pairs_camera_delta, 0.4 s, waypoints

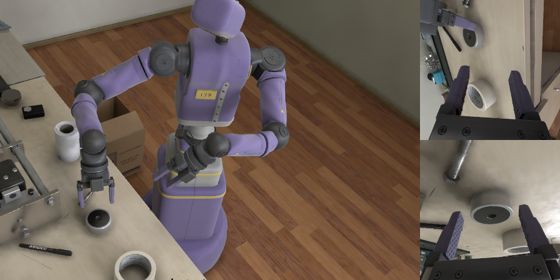R -306 163 1232, -5 90 43, 94 -10 32, 68. L -124 108 1226, -80 54 28, 55 44 71, 48. Camera 1063, 16 -71 -69

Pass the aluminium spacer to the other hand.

R: position x=+3 y=+45 z=+4 rotation rx=-0.1 ry=-0.1 rz=+0.0 | L: position x=+0 y=+0 z=+0
